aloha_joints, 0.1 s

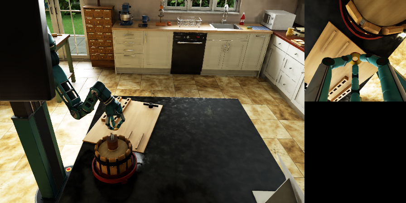R joints 27 30 117 17 -107 162, 489 -177 168, 2 -4 -100, -100 -2 -2, 23, tips 0 -18 152, 19 11 152, -18 10 152. Torso joints 764. Base. Camera 754 -1160 952, -5 85 -53, 100 7 2
[0.472, 0.516, 2.037, 0.302, -1.867, 2.832, 0.16, 0.000, -0.018, 0.152, 0.019, 0.011, 0.152, -0.018, 0.010, 0.152, 0.764, 0.000, 0.000, 0.000]

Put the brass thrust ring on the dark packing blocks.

[0.531, 0.677, 1.942, 0.279, -1.933, 2.832, 0.06, 0.000, 0.002, 0.141, -0.006, -0.003, 0.136, 0.009, -0.005, 0.134, 0.764, 0.000, 0.000, 0.000]
